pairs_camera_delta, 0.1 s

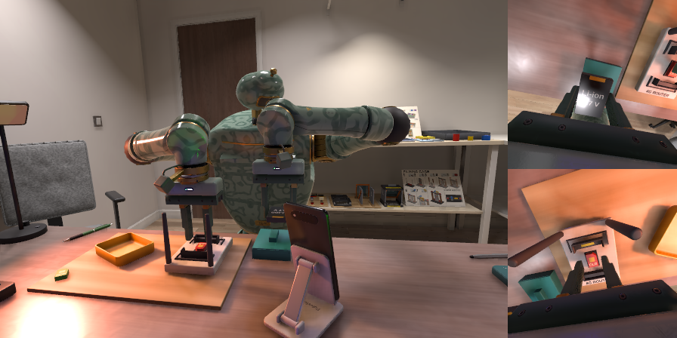R -118 140 590, 5 98 20, -98 1 20, 33. L 58 99 629, 3 98 18, -98 0 19, 49. Base. Camera 301, -4 -98 -17

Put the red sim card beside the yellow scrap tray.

R: position x=+1 y=+0 z=+1 rotation rx=+0.0 ry=-0.3 rz=+0.2 | L: position x=+0 y=+0 z=+0 rotation rx=+0.1 ry=-0.1 rz=+0.0 grip=-14 | base forward=+0 left=+0 turn_left=+0.0
